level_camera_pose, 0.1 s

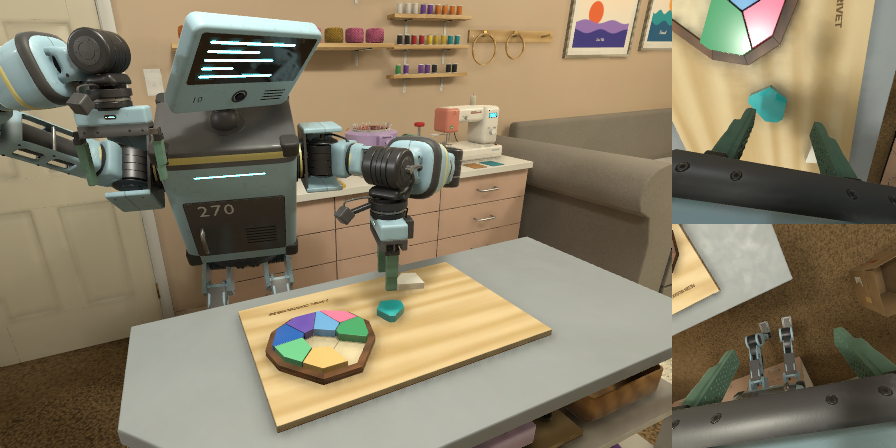R -386 160 703, 0 100 0, -98 0 -21, 110. L 87 357 666, 0 100 -1, -9 1 100, 64. Camera 1302, -1 35 94, 100 3 0
R404540426500600500402500479110 L522589417500600499491501600064

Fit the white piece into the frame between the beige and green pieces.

L530591429500600500491500600064
